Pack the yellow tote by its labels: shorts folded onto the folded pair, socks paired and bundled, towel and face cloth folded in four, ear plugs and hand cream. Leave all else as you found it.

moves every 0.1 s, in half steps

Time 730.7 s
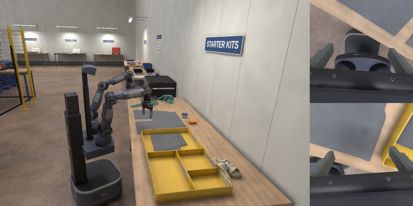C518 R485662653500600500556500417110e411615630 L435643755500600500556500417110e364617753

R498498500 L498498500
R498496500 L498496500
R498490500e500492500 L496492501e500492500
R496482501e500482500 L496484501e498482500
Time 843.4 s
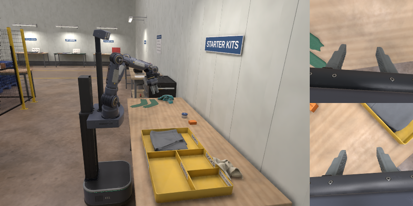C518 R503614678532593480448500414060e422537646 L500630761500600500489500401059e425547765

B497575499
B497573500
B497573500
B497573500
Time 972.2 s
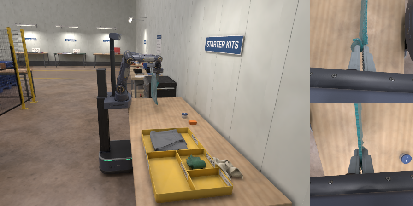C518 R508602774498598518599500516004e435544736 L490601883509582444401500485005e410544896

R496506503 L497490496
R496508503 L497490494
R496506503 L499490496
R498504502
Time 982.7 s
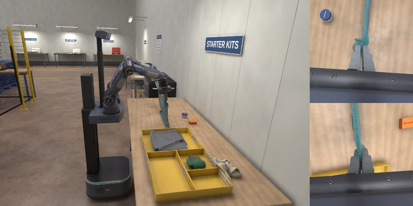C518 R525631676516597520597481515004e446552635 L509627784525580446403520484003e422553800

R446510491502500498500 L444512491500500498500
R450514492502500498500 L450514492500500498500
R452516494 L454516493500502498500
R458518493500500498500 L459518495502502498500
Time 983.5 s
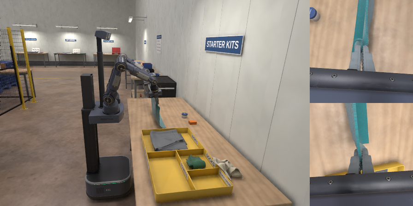C518 R506639674519596521596478515004e432546632 L490636781527580446404522485003e408548800

R465526494 L465526494502500498500
R465526494500500498500 L463526494
R463528494 L463528494
R463528494502500498500 L463528494500500498500
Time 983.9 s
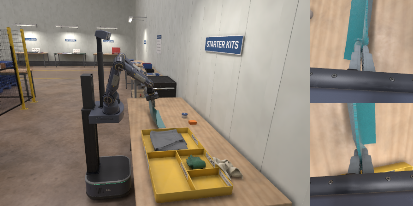C518 R500645673520596520596477515004e429545631 L483641780528580446404523485003e405547800

R463528494 L463528494
R462528492500500498500 L463528494
R463526494 L463526494
R463524494 L463526494
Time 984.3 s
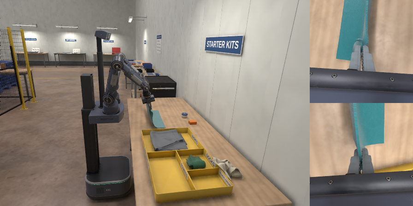C518 R491652671521596521596476515004e426545631 L474648779528579446404524485003e403546801

R463526494 L461526494
R463528494 L463526494
R463526494 L465526496
R465526494 L465526494
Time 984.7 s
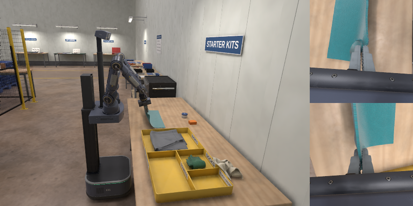C518 R483658670521596521596476515004e425544631 L466654778528579446404524485003e401547802

R466526493 L465526494
R469522495 L469524495
R471520497 L471520497
R475518496 L475516496
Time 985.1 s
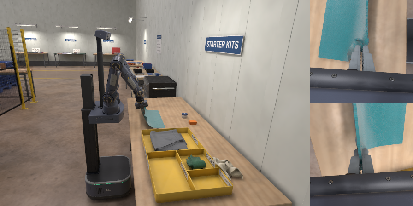C518 R476664669521596521596476515004e426544631 L459660777528579446404524485003e401547803

R477514496 L479514497
R481510497 L483512497
R488508498 L486508498
R491506497 L489506498
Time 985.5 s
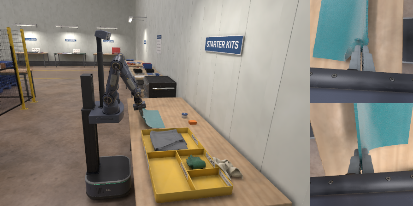C518 R472667668521596521596476515004e426544631 L456663776528579446404524485003e401548804

R494504499 L494502499
hold
hold
hold
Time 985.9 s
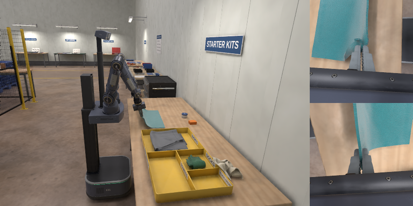C518 R472667668521596521596476515004e427545631 L455663776528580446404524485003e401548804

hold
R500498498
hold
hold
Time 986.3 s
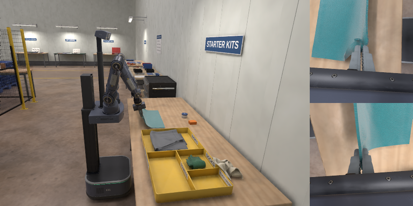C518 R472667668521596521596476515004e427545631 L455663776528580446404524485003e401548804

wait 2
R500498498 L500500500
R502498498500500502500 L502500498
R504500499501500504500 L506498497501500504500
R506500501499500506500 L512498496499500508500e519500493
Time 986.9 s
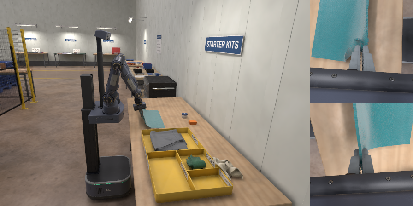C518 R473667668519596521596478515004e428545631 L457663776526580446404522485003e402548804

R510498500497500509500 L515498495497500509500
R514498502498500511500 L520498497498500511500
R516500501500500512500 L524500500498500512500
R520500501498500512500 L531500501498500514500
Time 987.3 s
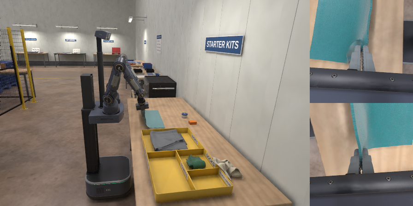C518 R477667668510598519598487515004e432547630 L462663775519581445402513484003e408550804

R527500502498500512500 L533500501498500514500
R529500503498500512500 L533500503498500512500
R531500503498500514500 L533500503498500512500
R533500503498500514500 L535500504498500512500
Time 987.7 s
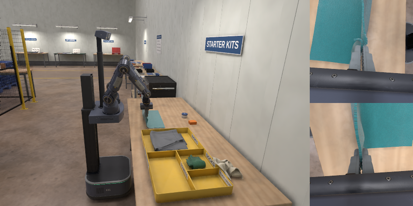C518 R484668669500598518599497515004e439550630 L470664776511582444401502484003e416552804

R533502503498500512500 L537500504498500512500
R531502503498500512500 L535502504498500512500
R529502503498500512500 L533504505498500512500
R529504503498500512500 L533504503498500512500
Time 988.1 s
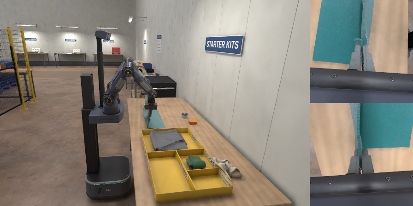C518 R491668670490598516599507515004e447555631 L478664777502582442402492485003e424557803

R529508501498500512500 L533508503500500512500
R529512501498500512500 L533512503498500512500
R527514502498500512500 L531514503498500511500
R527516504498500512500 L531516503498500511500
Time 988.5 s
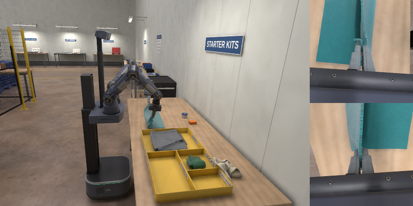C518 R498671670481597515597517515004e456562633 L486667778495581441403483485003e433563803

R525518504498500512500 L531518503498500512500
R525518502498500512500 L531520503498500512500
R525518502498500511500 L529518503498500511500
R523518502498500511500 L527518504500500510500
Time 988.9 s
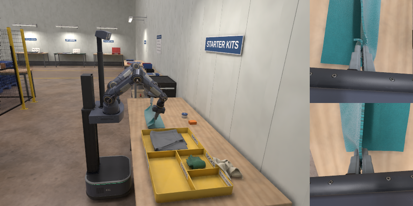C518 R504676671472595513595526515004e465569635 L493672779487579440405474485003e442571803

R523520502498500511500 L527520504500500510500
R525520502500500510500 L527520502498498511500
R523520502499500508500 L525522502498498511500
R520522501497500509500 L525524504500500510500
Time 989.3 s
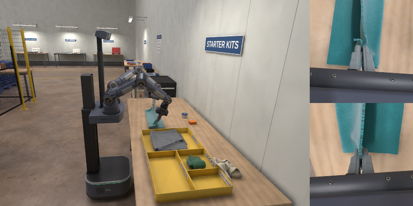C518 R509680672465593512593533514004e472578638 L499677779481577439407466485003e450580802

R521524503497500509500 L525526504499500508500e537550488
R521524503500500510500 L525524502497500509500
R518522501499500508500 L520524501499500508500
R516520501499500508500 L518524501499500508500
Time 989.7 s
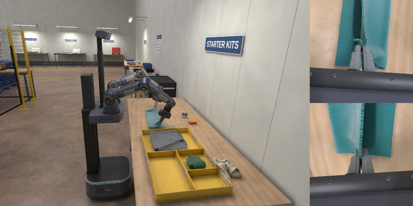C518 R514686672458590511590540514004e477587641 L504683780476575438410460486003e456591799

R512516502499500506500 L514518502499500506500
R508514501499500504500 L511514502499500504500
R504508501498500502500 L504510501
R502504500498500502500 L502506500500500502500
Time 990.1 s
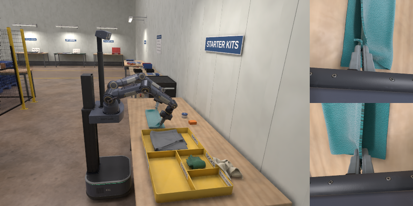C518 R516689673455589510589543514004e480593644 L507686780474574438411457486003e459598799

hold
hold
hold
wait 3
R502500502 L500498500
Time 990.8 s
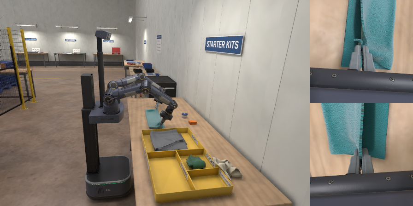C518 R516689672455589510589544514004e481593644 L507686780473574438411456486003e460599799

R506500501 L500496502
R508500501 L501496504
R508500501 L503496504
R504500501
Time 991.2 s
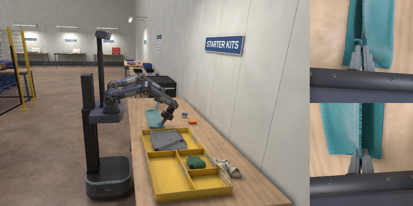C518 R519689673455589510589544514004e481595645 L508685781474574438411457486003e460599799

hold
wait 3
R498498500500500500510 L498498498500500500510
R498498500500500500504 L498498498500500500504
R498498498500500500510 L498498498500500500510
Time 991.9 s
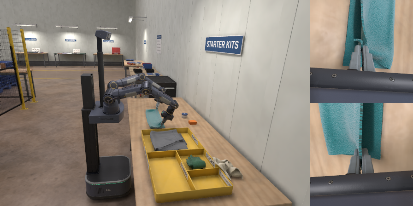C518 R519689673455589510589544514004e482595646 L508685781473574438411456486003e460600799

hold
hold
hold
R498500500
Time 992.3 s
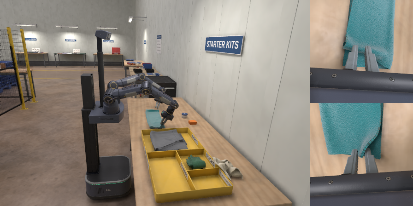C518 R519689673455589510589544514014e482595645 L508685781473574438411456486013e460600799

hold
R498498500500500500511 L496500501500500500511
hold
L498498500
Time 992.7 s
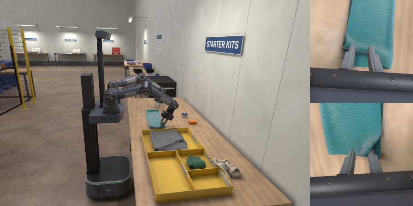C518 R519689673455589510589544514025e482595646 L508686781473574438411456486024e460600799

hold
R498498500502500500510 L498498498500500500510
hold
R498500498500500500500
